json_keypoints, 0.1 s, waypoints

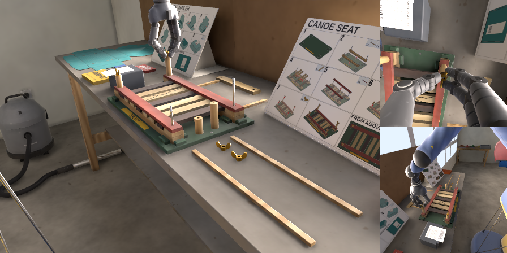R 782 170 963, -1 -1 -100, 100 8 -1, 2, tips 0 -16 175, 15 12 179, -15 4 175. Base. Camera 256 -957 1244, 42 80 -43, 86 -50 -8
{"arm": {"points": [783.1, 171.0, 1082.9, 771.5, 169.2, 963.0, 793.4, 171.0, 962.9], "thumb": [0.0, -16.3, 174.7], "index": [15.2, 11.9, 178.8], "middle": [-15.2, 4.5, 175.5]}, "base": [0.0, 0.0, 0.000]}

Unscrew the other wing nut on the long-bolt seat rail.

{"arm": {"points": [782.5, 169.7, 1084.0, 772.1, 168.7, 964.0, 792.1, 170.4, 963.9], "thumb": [0.0, -5.3, 170.4], "index": [15.2, -9.4, 167.4], "middle": [-15.2, 4.2, 175.7]}, "base": [-0.5, 0.0, 0.001]}
